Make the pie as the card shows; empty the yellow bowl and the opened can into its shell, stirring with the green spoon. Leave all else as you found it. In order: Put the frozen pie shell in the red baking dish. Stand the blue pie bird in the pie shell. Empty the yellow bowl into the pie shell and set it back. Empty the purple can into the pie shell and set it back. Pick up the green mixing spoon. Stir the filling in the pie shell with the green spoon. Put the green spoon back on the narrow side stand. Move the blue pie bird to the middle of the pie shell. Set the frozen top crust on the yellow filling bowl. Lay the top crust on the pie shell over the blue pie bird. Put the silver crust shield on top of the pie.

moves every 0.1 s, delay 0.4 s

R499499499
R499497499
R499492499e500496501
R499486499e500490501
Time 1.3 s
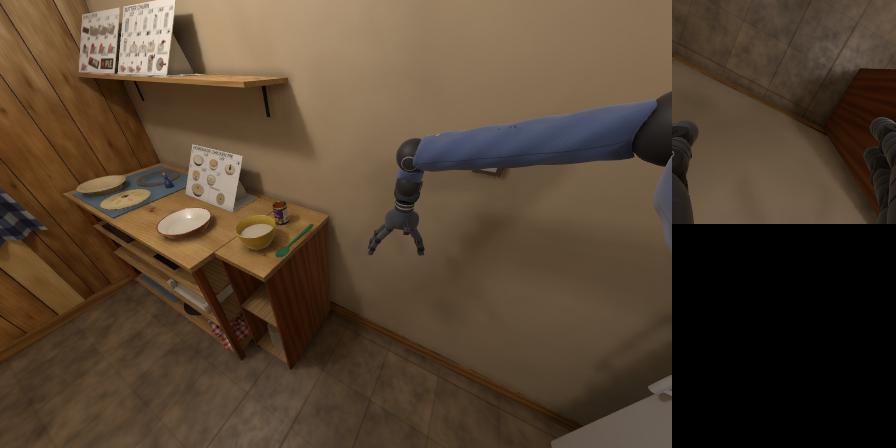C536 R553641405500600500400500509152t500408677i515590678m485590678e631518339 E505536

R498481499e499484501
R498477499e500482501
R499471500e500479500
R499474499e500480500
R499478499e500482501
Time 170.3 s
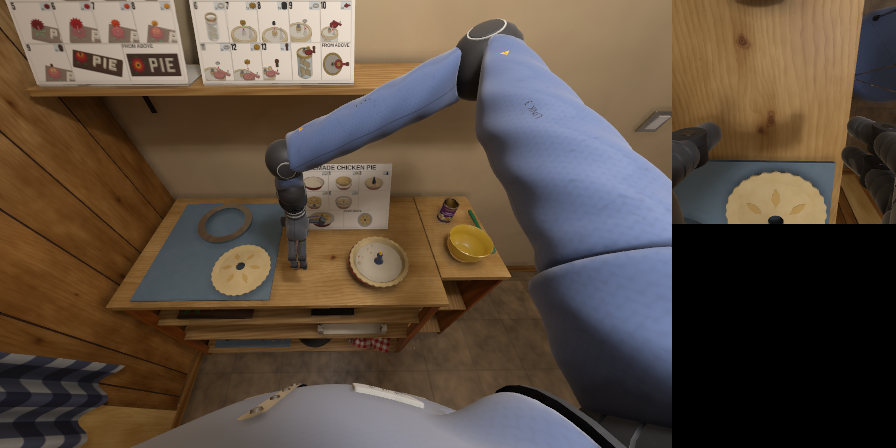C549 R467662364500600501507501400115t500430676i515568678m485568678e562527372 E500549

R468499495501473500500e467493497
R466499495500474500500e467493496
R465501495500475500500e465496495
R461507494501480500500
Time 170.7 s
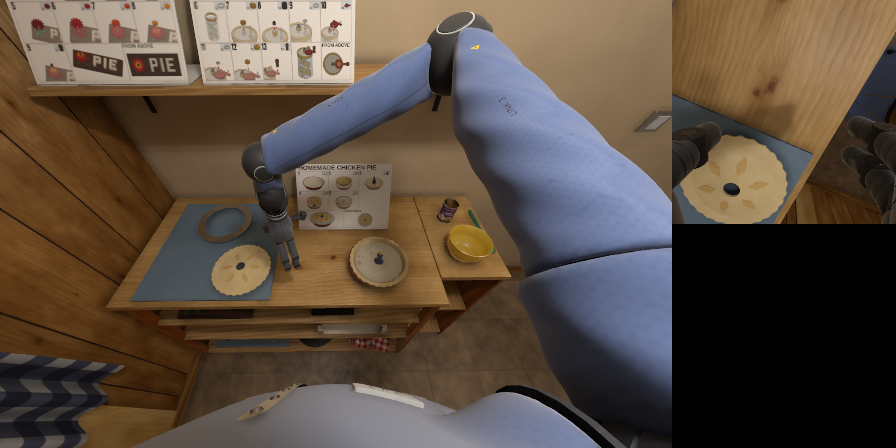C549 R453663362499600501547501412115t500430676i515568678m485568678e549525372 E500549

R456511494501486501500
R452516493500492501500
R453518493
R462515493
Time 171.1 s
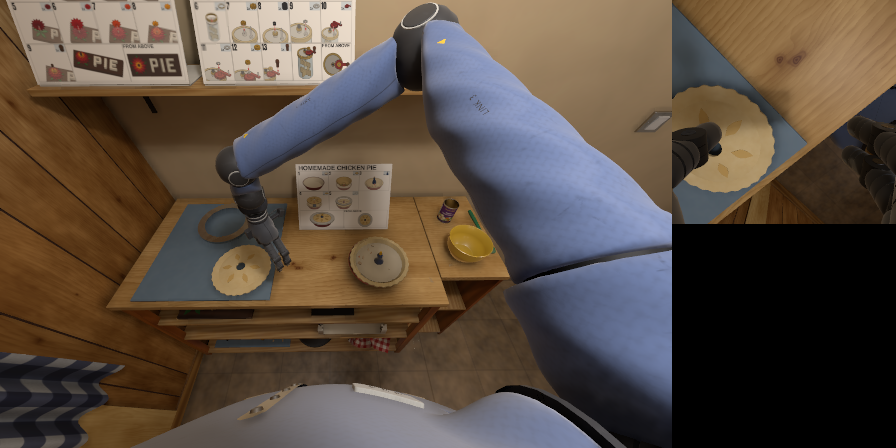C549 R441663360499600501573501432115t500430676i515568678m485568678e537523370 E500549

R475510495
R489504498
hold
hold
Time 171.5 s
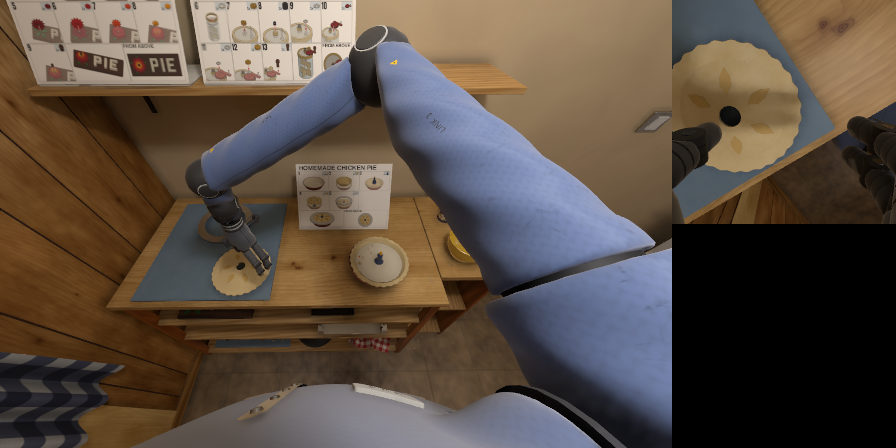C549 R420671357499600500580501440115t500430676i515568678m485568678e516531366 E500549

hold
hold
hold
hold
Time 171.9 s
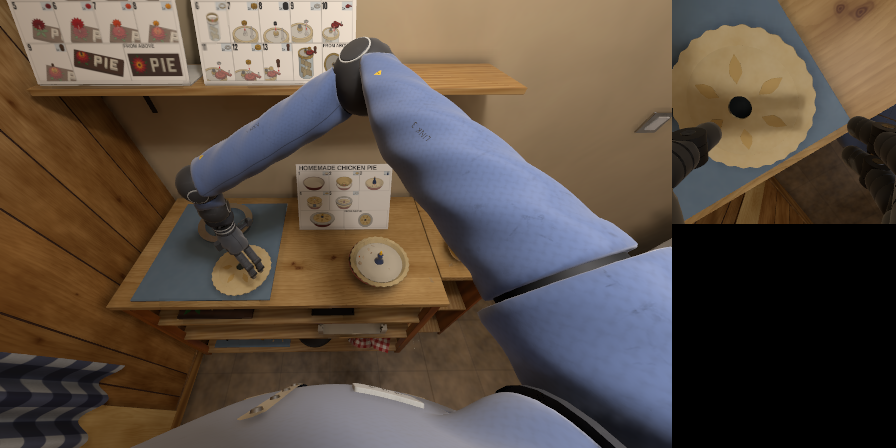C549 R417673357498600501580502439115t500430676i515568678m485568678e513533366 E500549

R501499499
hold
hold
hold
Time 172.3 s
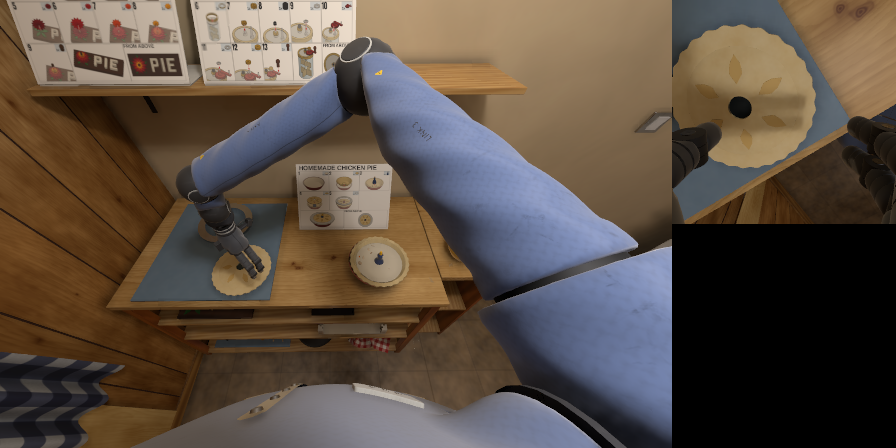C549 R417673357498600501579502439115t500430676i515568678m485568678e513533366 E500549

R499515499
R499532499e490522499
R499544498
R499545500501500500500
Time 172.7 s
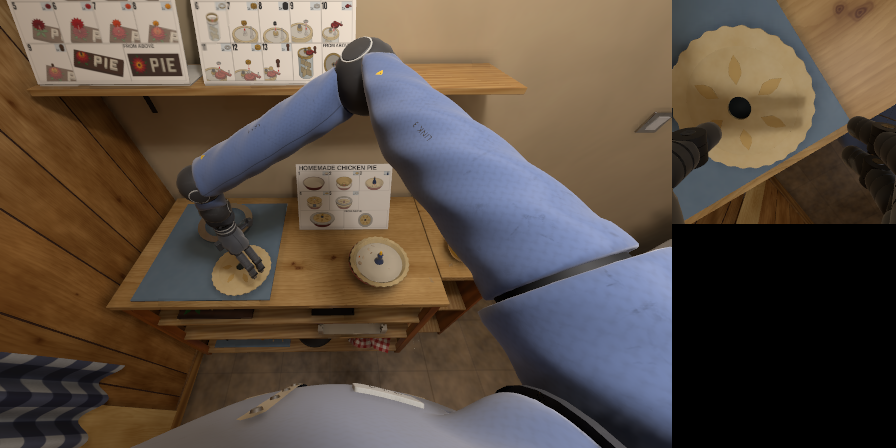C549 R418673357498600501579502439115t500430676i515568678m485568678e513533366 E500549

R500539499e498539502
R500528498e506539503
R502518498e508533502
R501512499e505524501
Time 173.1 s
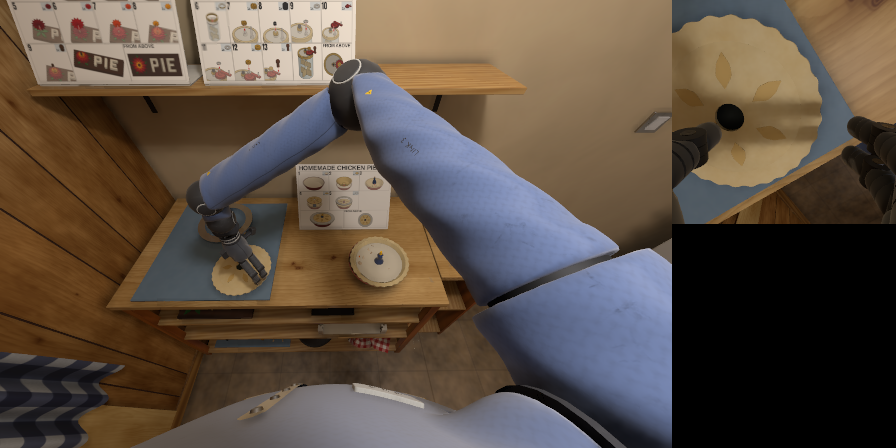C549 R417689357499600501579501439115t500430676i515568678m485568678e509544365 E500549

R500504500e502510500
Re500507500
hold
hold
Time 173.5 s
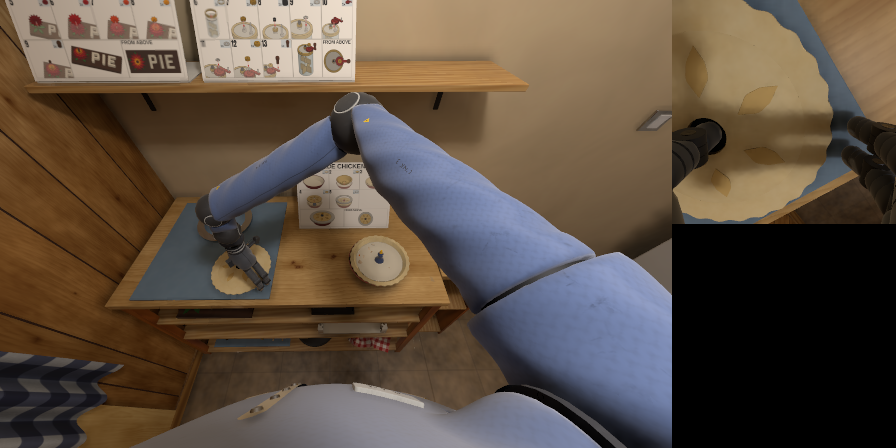C549 R417699357498600501579502439115t500430676i515568678m485568678e511557366 E500549

hold
R500501499e502506500
R500502499e506514501
R500504499e507517501
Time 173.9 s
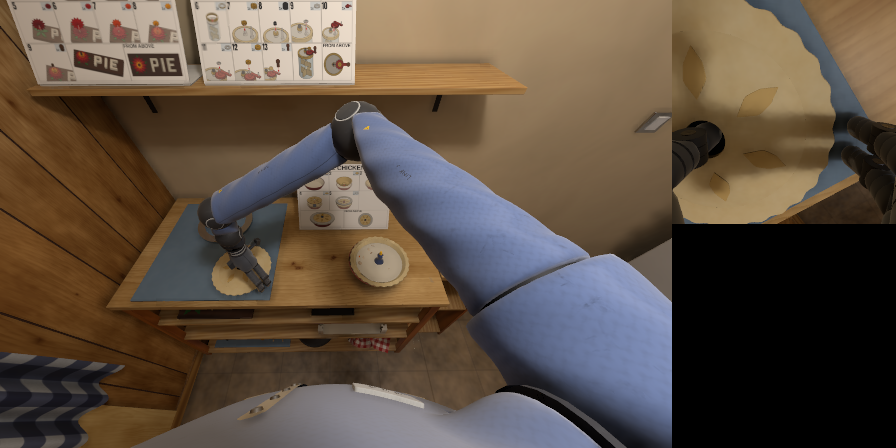C549 R417699357499600501579502439115t500430676i515568678m485568678e511558366 E500549

R500504499e504517500
R500499499e500498500
hold
hold
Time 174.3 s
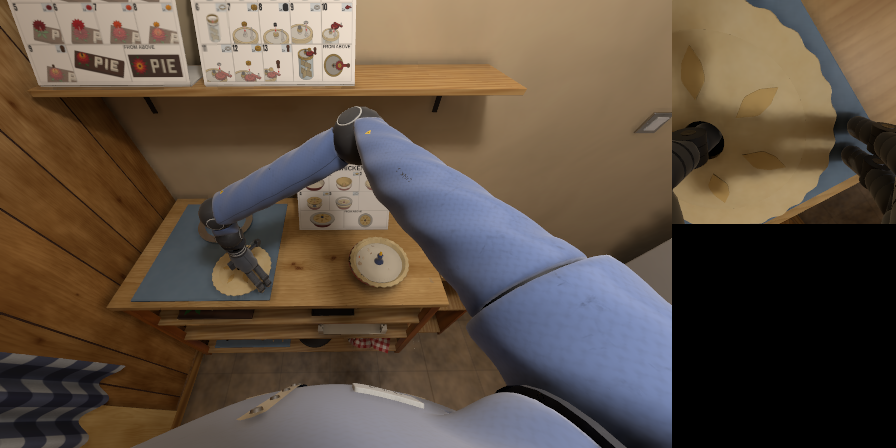C549 R417700357499600501580501439115t500430676i515568678m485568678e513562366 E500549

hold
hold
hold
R500498499e502505500
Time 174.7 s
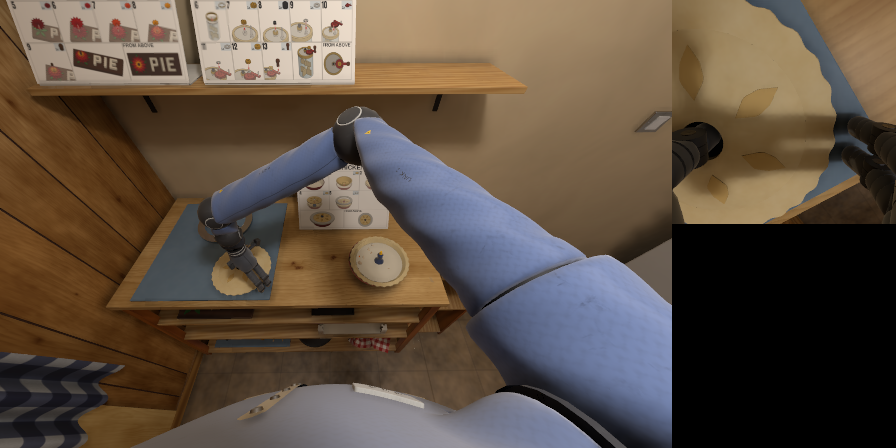C549 R417700357499600501580501439115t500430676i515568678m485568678e512561366 E500549

R500496499t500505500i500495500m500496500e505508501
Rt500513500i500488500m500488500e505506501
Ri500488500m500488500
Ri500488500m500488500
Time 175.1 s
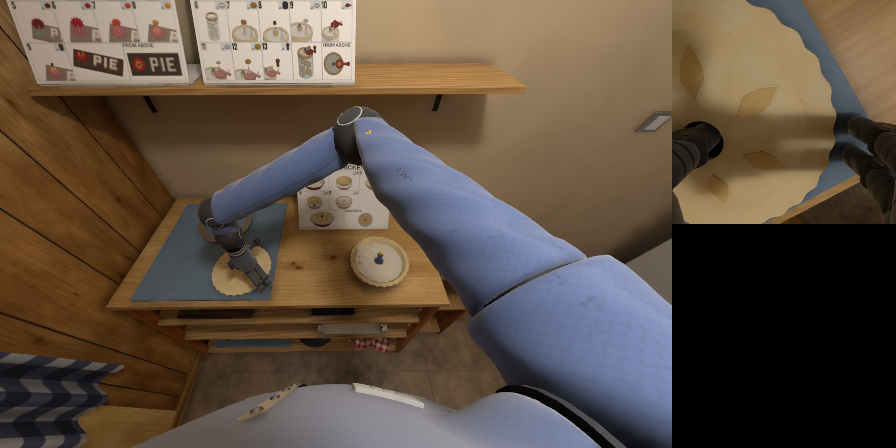C549 R417700357499600501579502439115t500430676i515568678m485568678e513562366 E500549

R500499499t500492500i500488500m500488500
Ri500488500m500501500
Rt500498501i500501500m500499500
Rt500506501i500501500m500499500
